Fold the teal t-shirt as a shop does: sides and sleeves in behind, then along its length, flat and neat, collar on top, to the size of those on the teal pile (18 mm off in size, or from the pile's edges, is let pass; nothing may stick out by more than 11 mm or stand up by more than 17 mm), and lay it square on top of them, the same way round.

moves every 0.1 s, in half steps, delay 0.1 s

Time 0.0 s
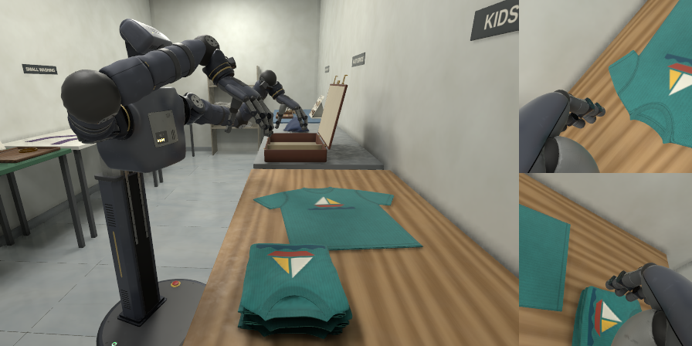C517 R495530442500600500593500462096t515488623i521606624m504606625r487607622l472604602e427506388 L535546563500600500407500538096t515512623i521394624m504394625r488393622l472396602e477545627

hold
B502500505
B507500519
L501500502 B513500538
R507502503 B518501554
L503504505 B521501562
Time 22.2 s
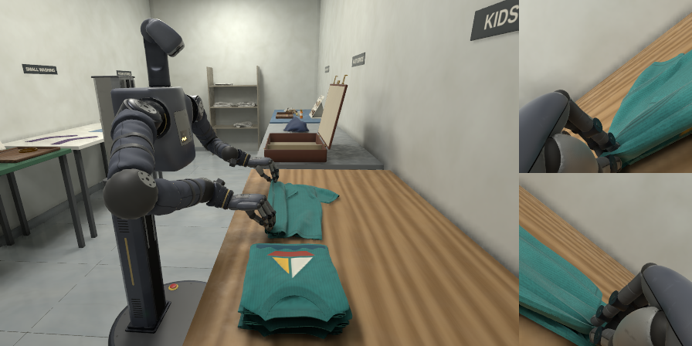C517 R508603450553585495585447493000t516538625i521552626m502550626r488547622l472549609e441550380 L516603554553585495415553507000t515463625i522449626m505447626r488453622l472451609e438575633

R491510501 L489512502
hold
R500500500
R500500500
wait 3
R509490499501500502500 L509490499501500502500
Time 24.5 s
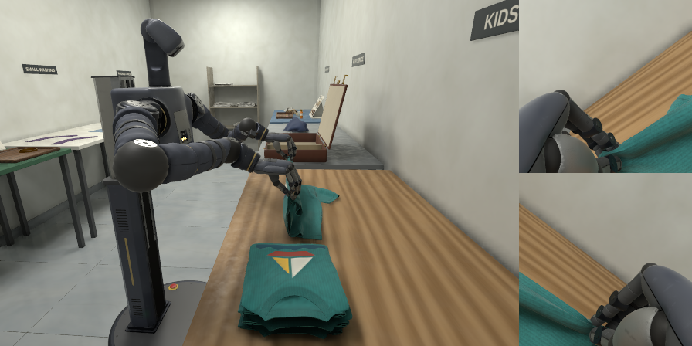C517 R527574449544590496590456492000t516538625i521552626m502550626r488547622l472549609e449534379 L536574553543590496410544507000t515463625i522449626m505447626r488453622l472451609e465571626

R536434497 L535434495
R536432497501500497500 L536432497501500497500
R537430496e518470506 L536430497
R537430496e519468507 L536430497e550468479
R537430496499500498500 L538430498499500498500
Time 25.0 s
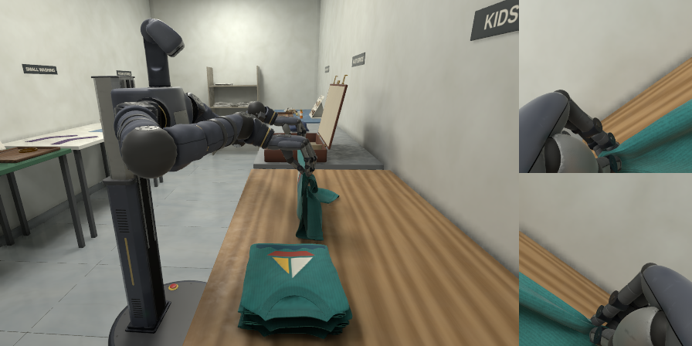C517 R536558448545589496589455492000t516538625i521552626m502550626r488547622l472549609e453529380 L545558552544590496411545508000t515463625i522449626m505447626r488453622l472451609e476567621

R537430496 L539430499500500496500
R538432498501500497500 L540434497
R542434496500500496500 L542432496
R545436496e523472514 L545436496498500497500
R546436495500500496500 L546438495500500496500
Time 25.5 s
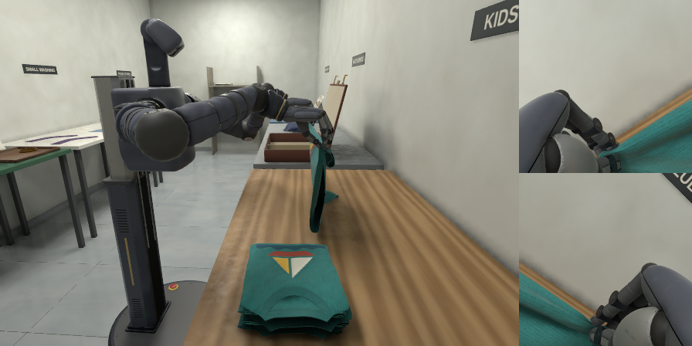C517 R547540447546589496588454492000t516538625i521552626m502550626r488547622l472549609e459522384 L556540551546589496411546508000t515463625i522449626m505447626r488453622l472451609e489558614

R547436497500500496500 L547436497500500496500
R549434496499500494500 L549434496499500494500
R551434495500500493500 L551434495499500491500
R551436495500500493500 L552436497499500491500
R553442496499500491500e527476526 L552440497499500491500
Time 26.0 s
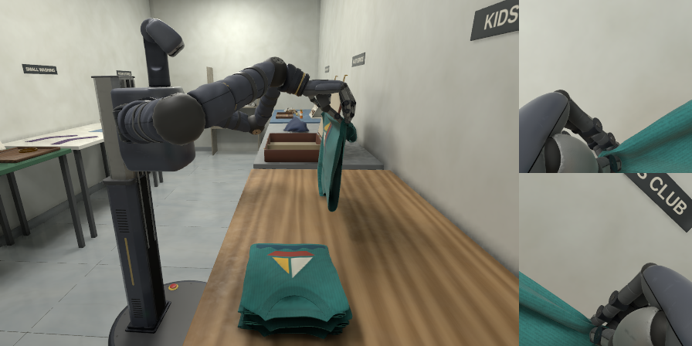C517 R561521446550586496586450493000t516538625i521552626m502550625r488547622l472549609e467515390 L570521549550586496414550507000t515463625i522449626m505447626r488453622l472451609e499546604

R553448496499500491500e524476525 L552448497499500491500
R553458496499500491500 L553458496500500493500
R555468495499500491500 L555468495500500493500
R555482495 L555480495499500491500
R555492495499500494500 L556492496499500491500
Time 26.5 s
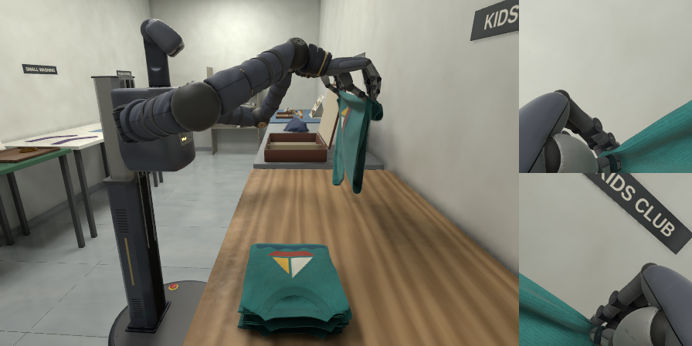C517 R575509445556583495583444493000t516538625i521552626m502550625r488547622l472549609e473511395 L584510548555583495417555507000t515463625i522449626m505447626r488453622l472451609e504540598

R556498496498500492500 L556498496499500494500
R556500496500500493500 L556500496499500494500e507490484
R555500495500500493500 L555500495500500493500
R555500495 L556500496500500493500
R555500495499500494500 L553500496499500494500
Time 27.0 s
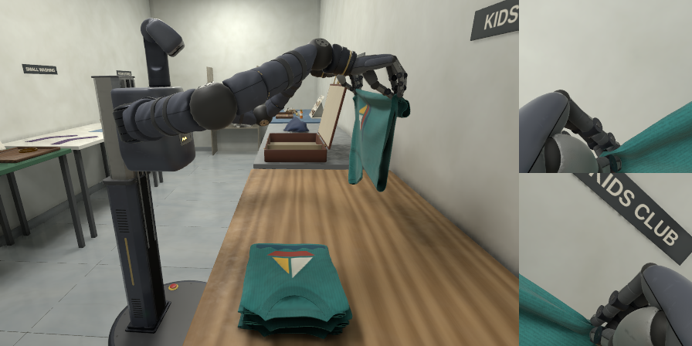C517 R592508443560580495579440493000t516538625i521552626m502550625r488547622l472549609e481512404 L601509547560580495420560507000t515463625i522449626m505447626r488453622l472451609e507537591

R553500496500500493500e524498532 L553500496499500494500
R552500494500500493500e525496534 L552500497499500494500
R551498495 L551500495499500494500
R547500497500502496500 L549498496
R545500496499502494500 L546500498500500496500
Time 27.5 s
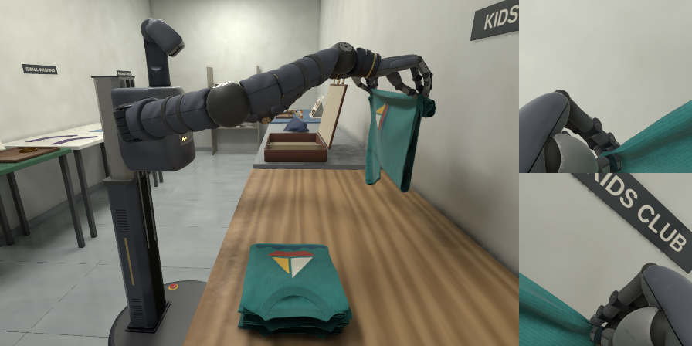C517 R606508442563577495577436494000t516539625i521552626m502550625r488547622l472549609e488512414 L615509545564577494423564507000t515463625i522449626m505447626r488453622l472451609e509532583

R544500495 L543498497501500495500
R540500497500500496500 L539500495501500495500
R536500497 L536498497500500496500
R531500497501500497500 L531500497
R518498499 L518498499
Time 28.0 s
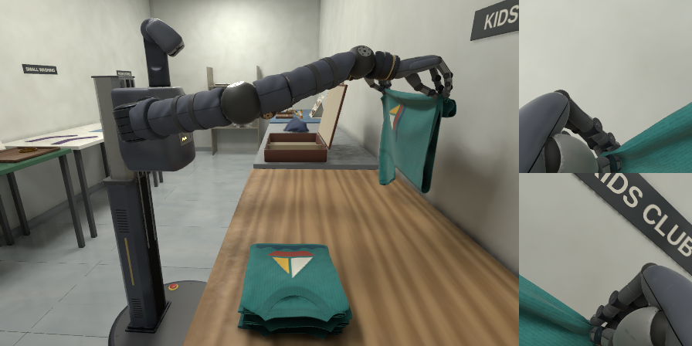C517 R618509441566575494575434493000t516539625i521552626m502550625r488547622l472549609e494512425 L627509545566575494425566507000t515463625i522449626m505447626r488453622l472451609e511525575

R504498500499500498500
hold
hold
R500500500
hold
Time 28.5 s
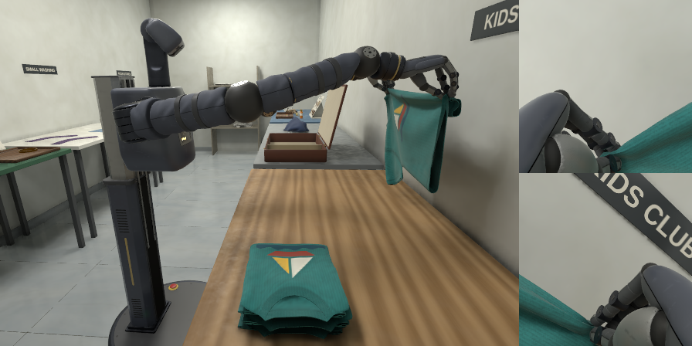C517 R619508441567574494574433494000t516539625i521552626m502550625r488547622l472549609e494511426 L628509544566575494426567507000t515463625i522449626m505447626r488453622l472451609e511525575

hold
hold
hold
hold
hold
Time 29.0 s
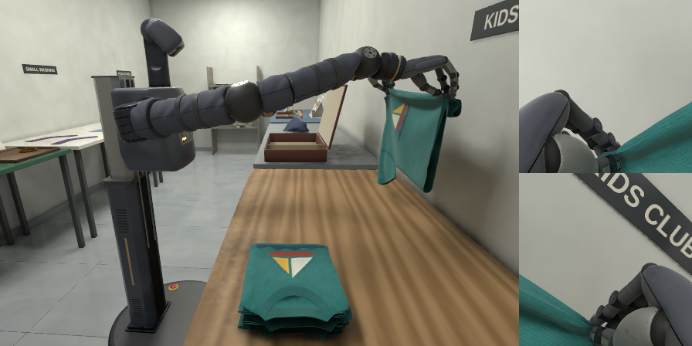C517 R619508441567574494574433494000t516539625i521552626m502550625r488547622l472549609e494512427 L628509544566575494426567507000t515463625i522449626m505447626r488453622l472451609e511525575

hold
hold
R491504501 L494504501
R484510500 L485510502
R479516501501500502500 L480516503
